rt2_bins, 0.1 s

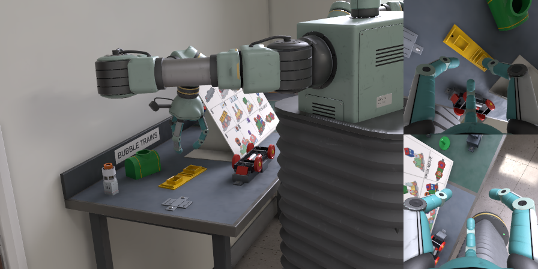R 458 -300 199, 46 -8 -89, -84 -37 -40, 74, tips 0 -45 147, 39 22 147, -39 22 146. L 433 261 111, 22 4 -98, 97 7 22, 48, tips 0 32 147, 28 -16 146, -28 -16 147. Base. Camera -796 970 566, 81 -51 -29, -55 -83 -7

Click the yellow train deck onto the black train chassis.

0 128 128 128 128 128 128 122 128 128 128 128 128 128 128 128 128 129 133 124 129 129 125 169 128 128 128 128 128 128 128 128 128 128 128 128
